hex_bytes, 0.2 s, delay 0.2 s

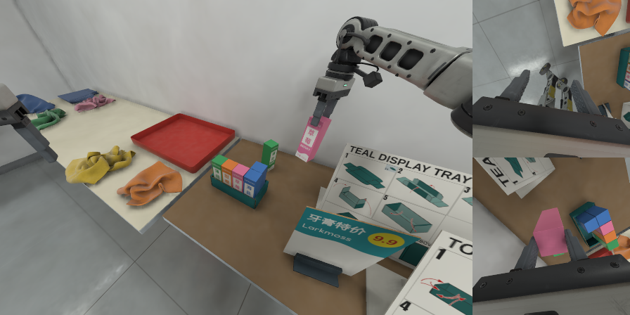R 260 227 448, -8 100 -5, -80 -10 -59, 46. L -388 186 207, 0 100 0, 87 0 50, 75. Base. Head 0 40. Camera 1353, 0 64 76, 100 0 0

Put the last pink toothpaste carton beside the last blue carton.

7F8800807800800800A098008008008008008005277717F894A800800
